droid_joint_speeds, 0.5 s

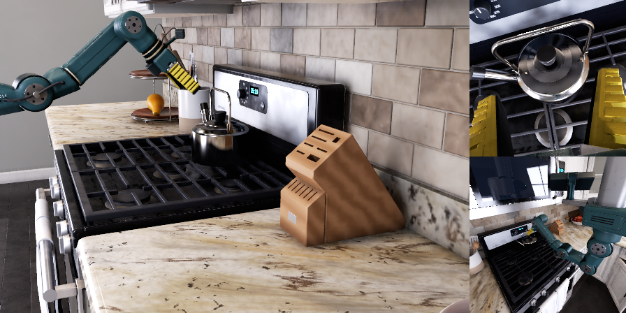R joints -10 9 75 44 -6 -87 7, 590 16 242, 68 2 -73, 2 -100 0, 92. Torso joints 343. Base. Camera 192 -1342 411, 35 90 -25, 93 -37 0

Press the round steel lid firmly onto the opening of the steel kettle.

done
